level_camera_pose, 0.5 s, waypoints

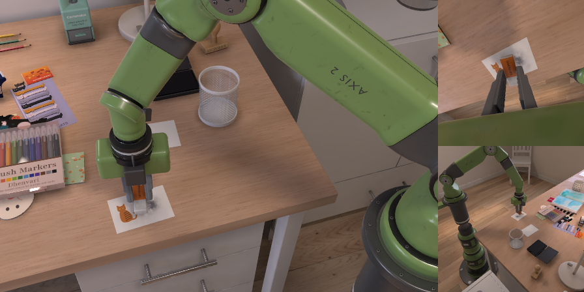R -114 726 517, 0 100 0, 99 0 16, 21. Camera 759, 3 75 66, 100 -3 0
R472681379500600500599500516021

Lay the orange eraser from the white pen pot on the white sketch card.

R471685379500600500599500516017
